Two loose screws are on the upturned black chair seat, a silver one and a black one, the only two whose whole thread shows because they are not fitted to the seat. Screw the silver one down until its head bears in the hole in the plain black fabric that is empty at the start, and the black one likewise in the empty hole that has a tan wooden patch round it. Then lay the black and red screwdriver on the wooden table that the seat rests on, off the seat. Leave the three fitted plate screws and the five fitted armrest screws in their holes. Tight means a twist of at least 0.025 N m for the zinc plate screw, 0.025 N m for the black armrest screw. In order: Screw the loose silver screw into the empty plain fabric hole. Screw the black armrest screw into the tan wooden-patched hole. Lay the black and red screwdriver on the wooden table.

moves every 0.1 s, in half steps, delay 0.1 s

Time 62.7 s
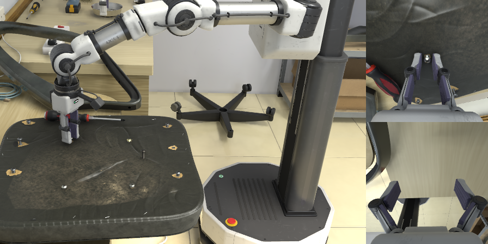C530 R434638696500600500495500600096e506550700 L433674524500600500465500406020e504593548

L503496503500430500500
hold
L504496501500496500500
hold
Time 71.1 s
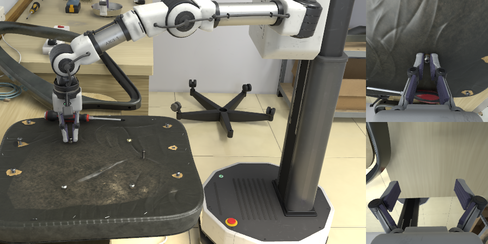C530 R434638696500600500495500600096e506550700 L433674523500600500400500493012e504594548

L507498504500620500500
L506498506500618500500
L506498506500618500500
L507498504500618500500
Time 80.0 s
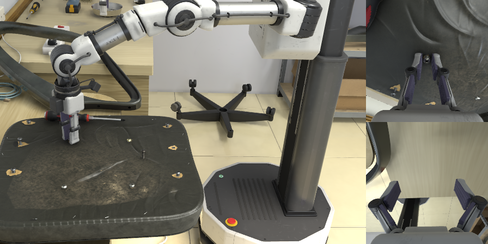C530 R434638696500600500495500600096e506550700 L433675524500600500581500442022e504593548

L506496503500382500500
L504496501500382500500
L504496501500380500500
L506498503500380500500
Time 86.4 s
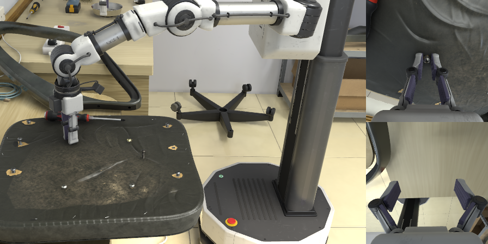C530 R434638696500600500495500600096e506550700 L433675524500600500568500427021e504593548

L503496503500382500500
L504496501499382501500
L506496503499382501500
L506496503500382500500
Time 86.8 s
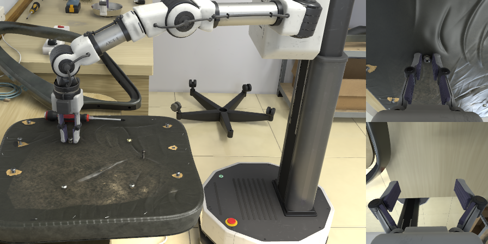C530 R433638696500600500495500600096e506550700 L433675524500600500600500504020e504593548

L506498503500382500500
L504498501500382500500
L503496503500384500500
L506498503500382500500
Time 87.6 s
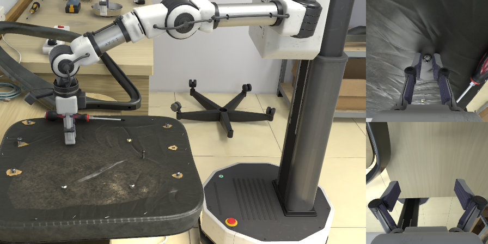C530 R434638696500600500495500600096e506550700 L433675524501600500476500597020e504595548

L506496503499384501500
L506496503501382501500
L506498503501382501500
L504498501500382500500
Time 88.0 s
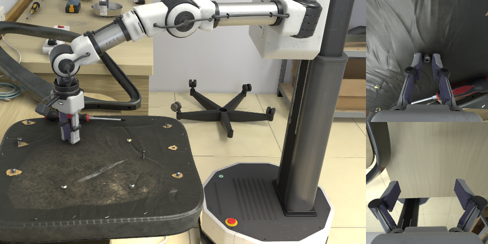C530 R434638696500600500495500600096e506550700 L433675524500600500410500543020e504594548

L504498501500382500500
L506498503500380500500
L506496503500382500500
L506496503500384500500
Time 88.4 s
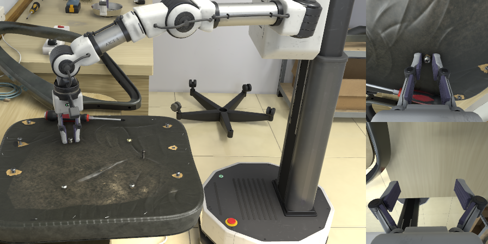C530 R433638696500600500495500600096e506550700 L433675524500600501410500457020e504594548

L504496501499384501500
L504498501499382501500
L504498504500388500500
L504496504500432500500
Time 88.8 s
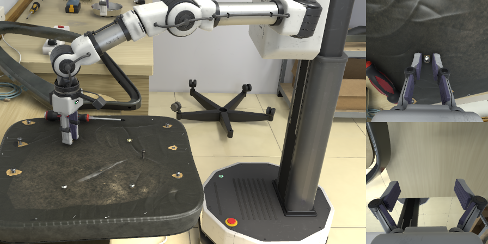C530 R434638696500600500495500600096e506550700 L433675524500600500476500403020e504593548

L504496501500476500500
hold
L506498503
hold
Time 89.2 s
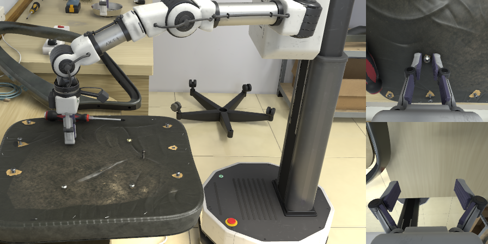C530 R434638696500600500495500600096e506550700 L433675524500600500507500400020e504594548

hold
L504496501499550501487
L504498501499598501500
L506498503500616500500
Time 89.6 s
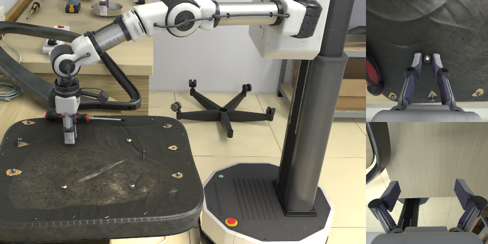C530 R434638696500600500495500600096e506550700 L433675524500600500492500400014e504593548

L506498503500618500500
L506498503500620500500
L506498503500618500500
L506498503500618500504
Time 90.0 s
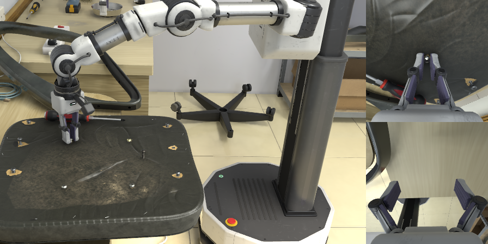C530 R434638696500600500495500600096e506550700 L433675524500600500418500442012e504593548

L506498503500618500500
L506498503499618499500
L506498503499618499500
L506498503500620500500
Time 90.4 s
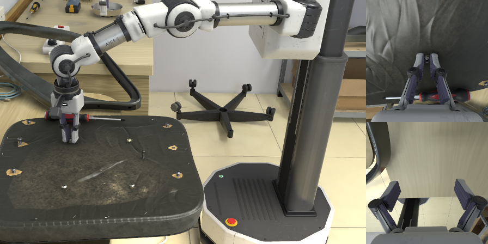C530 R434638696500600500495500600096e506550700 L433675524500600500403500526012e504594548

L506498503500620500500
L506498503500618500500
L506498503500618500500
L506498503500618500500
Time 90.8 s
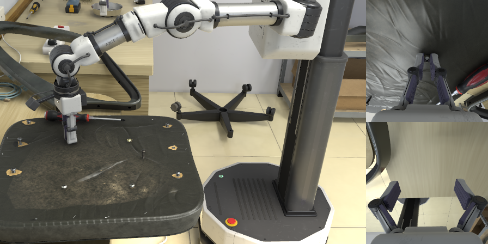C530 R434638696500600500495500600096e506550700 L433675524500600500460500592012e504594548

L506498503500618500500
L506498503499618501500
L506498503499620501500
L506498503499620499500
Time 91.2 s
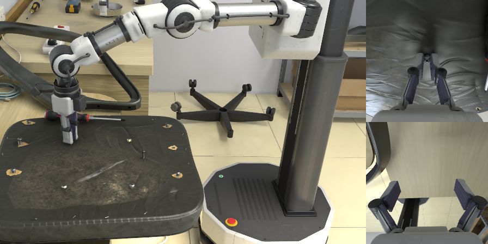C530 R434638696500600500495500600096e506550700 L433675524500600500545500589012e504594548

L506498503499618499500
L506498503500618500500
L506498503500618500500
L506498503500618500500
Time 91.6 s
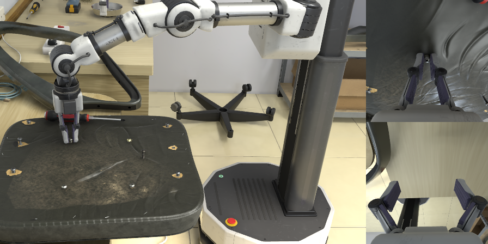C530 R434638696500600500495500600096e506550700 L433675524500600500598500521012e504594548

L506498503500620500500
L506498503500618500500
L506498503500610500500
L506498503500568500500
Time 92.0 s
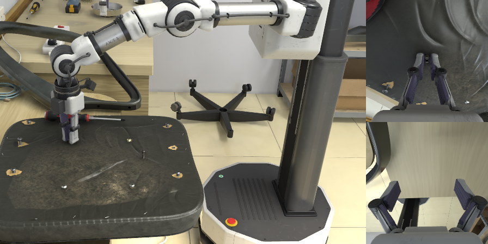C530 R434638696500600500495500600096e506550700 L433675524500600500578500437012e504593548

L506498503500524500500
hold
hold
L506498503500450500510
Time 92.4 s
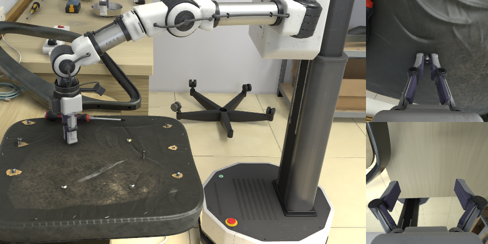C530 R434638696500600500495500600096e506550700 L433675524500600500555500417012e504593548

L506498503500400500508
L504498504500382500500
L503496503499384501500
L504496501499382501500
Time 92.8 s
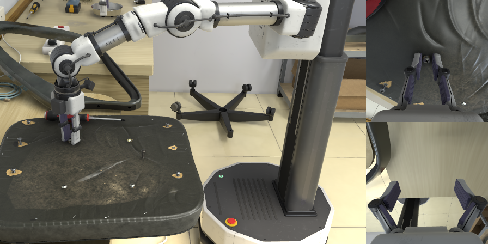C530 R434638696500600500495500600096e506550700 L433675524500600500592500460020e504594548

L506496503500382500500
L506496503500380500500
L504496501500382500500
L504496501500382500500
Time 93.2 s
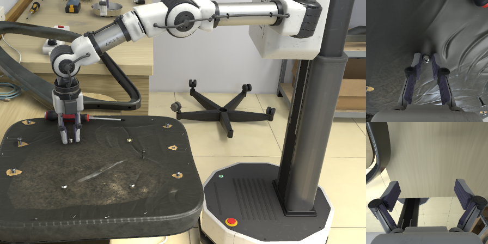C530 R434638696500600500495500600096e506550700 L433675524500600499588500547020e504594548

L506498503500382500500
L504498504500382500500
L506496503500384500500
L506496503499384501500
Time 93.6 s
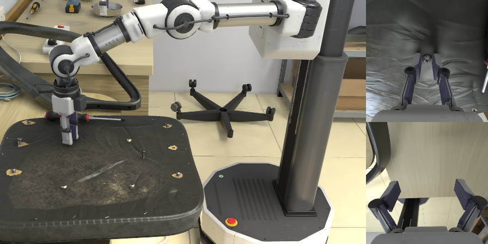C530 R434638696500600500495500600096e506550700 L433675524501600500520500598020e504595548

L506498503499380501500
L506496503500380500500
L506496503500380500500
L506498503500384500500
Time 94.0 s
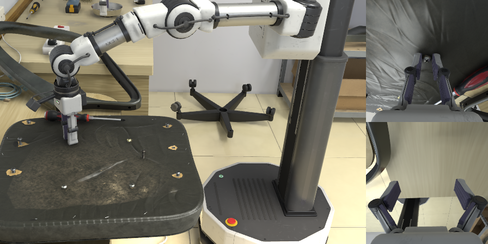C530 R434638696500600500495500600096e506550700 L433675524501600500436500577020e504595548

L506498503501382501500
L504496501500382503500
L504496501499382501500
L506498503500380500500
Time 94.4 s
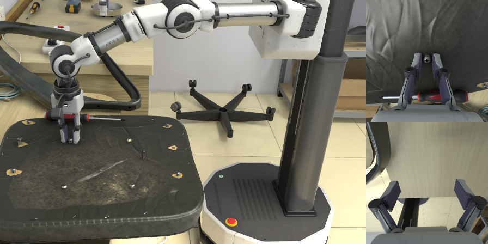C530 R434638696500600500495500600096e506550700 L433675524500600501400500500020e504594548

L506498503500380500500
L506496503500382500500
L503496503500382500500
L503498503500382500500
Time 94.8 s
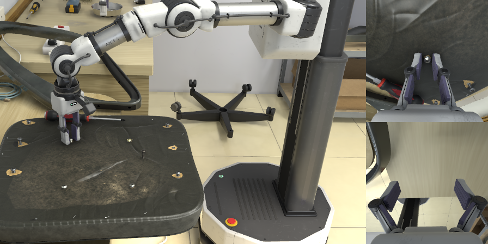C530 R433638696500600500495500600096e506550700 L433675524500600500437500422020e504594548

L506498503500390500500
L506500503499430501500
L506502503499476501500
hold
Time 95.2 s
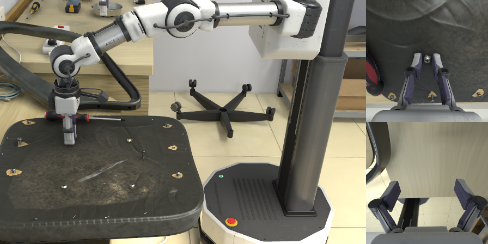C530 R434638696500600500495500600096e506550700 L433675524500600500505500400020e504594548

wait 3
L504496501
L504494501500508500490
L504494501500548500488
L506494503500594500500
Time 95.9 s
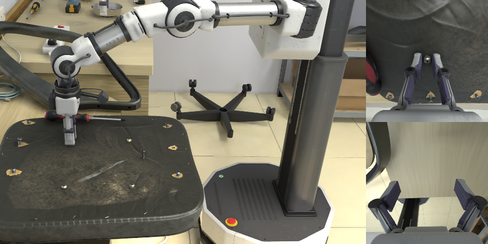C530 R433638696500600500495500600096e506550700 L433675524500600500505500400019e504594548

L506496503500614500500
L506496503500618500500
L506496503500618500496
L506496503500620500500
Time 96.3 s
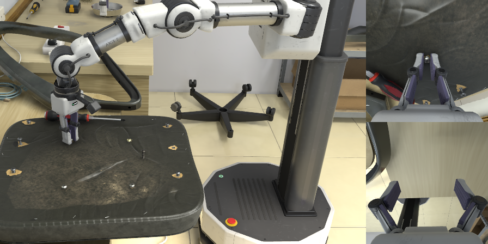C530 R434638696500600500495500600096e506550700 L433675524500600500434500425012e504594548

L506496503500618500500
L506496503500618500500
L506496503500618500500
L506496503500618500500
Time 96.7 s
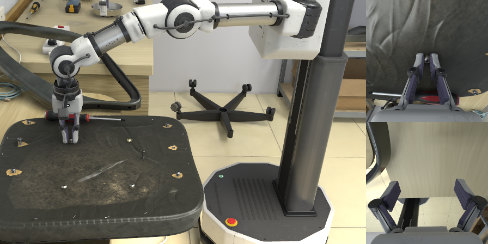C530 R434638696500600500495500600096e506550700 L433675524500600501400500505012e504595548

L506496503500616500500
L506496503500618500500
L506496503500618500500
L506496503500618500500
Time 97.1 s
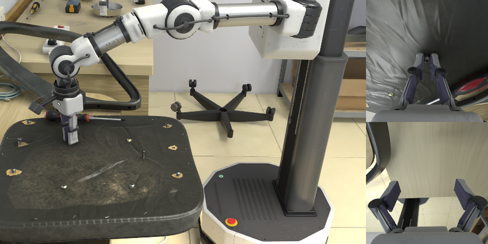C530 R433638696500600500495500600096e506550700 L433675524501600500440500580012e504595548

L506496503499618501500
L504496504499618501500
L504496504500620500500
L504496504500618500500
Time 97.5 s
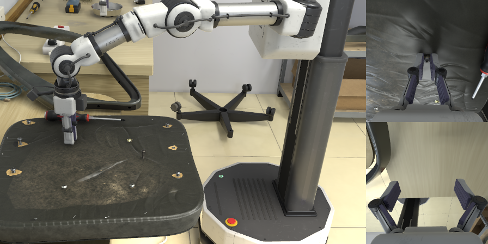C530 R434638696500600500495500600096e506550700 L433675524500600500524500597012e504594548

L506496503500618500500
L506496503500618500500
L506496503499618501500
L504496504499618501500
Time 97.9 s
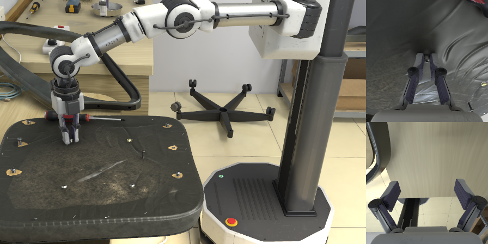C530 R433638696500600500495500600096e506550700 L433675524500600500591500542012e504594548

L504496504500616500500
L504496504500620500500
L506496503500620500500
L506496503500608500500
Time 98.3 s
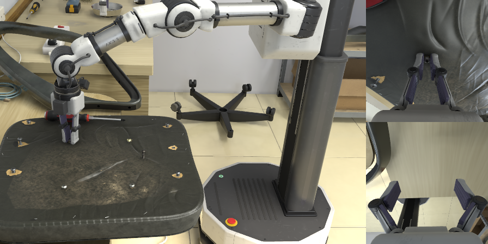C530 R434638696500600500495500600096e506550700 L433675524500600500590500456012e504594548

L506496503500568500500
hold
L504496504500504500500
hold
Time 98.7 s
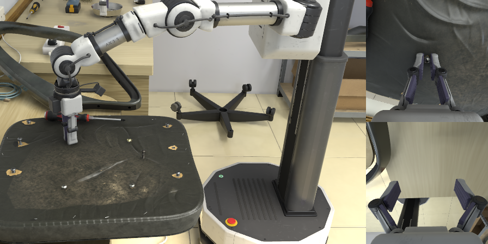C530 R434638696500600500495500600096e506550700 L433675524500600500556500417012e504594548

hold
L506496503499450501510
L506496503500402500508
L506496503500382500500
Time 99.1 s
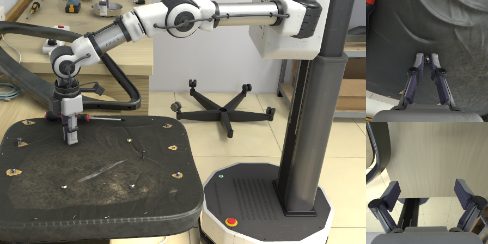C530 R434638696500600500495500600096e506550700 L433675524500600500567500426013e504593548

L506498503500382500500
L503496503500382500500
L504496501500382500500
L506498503500382500500
